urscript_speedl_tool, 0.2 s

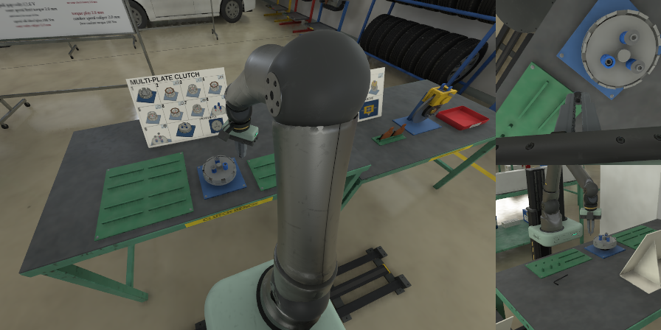R -24 497 494, 1 100 0, -90 1 44, 8. Base. Camera 625, 0 75 66, 100 0 0

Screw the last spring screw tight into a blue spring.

speedl(in_tool([0.112, 0.138, -0.025, 0.01, 0.00, -0.35]), a=5)
rq_move(255)
set_base([0.000, 0.000, 0.00])
